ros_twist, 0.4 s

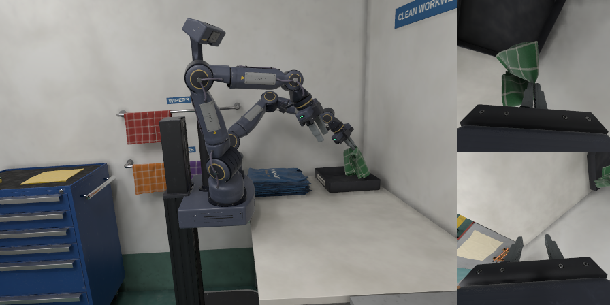R 420 -234 1221, 48 5 -87, 50 80 32, 45. L 728 280 1049, 62 2 -79, 73 37 58, 3. Base. Camera 120 -1312 1420, -3 97 -22, 100 2 -7

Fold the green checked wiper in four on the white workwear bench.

right_twist: {linear: {x: 0.000, y: -0.001, z: 0.000}, angular: {x: 0.00, y: 0.00, z: 0.00}}
right_gripper: {position: 0.045}
left_twist: {linear: {x: -0.041, y: -0.200, z: 0.003}, angular: {x: -0.30, y: 0.17, z: 0.37}}
left_gripper: {position: 0.000}
cmd_vel: {linear: {x: 0.000, y: 0.000}, angular: {z: 0.000}}
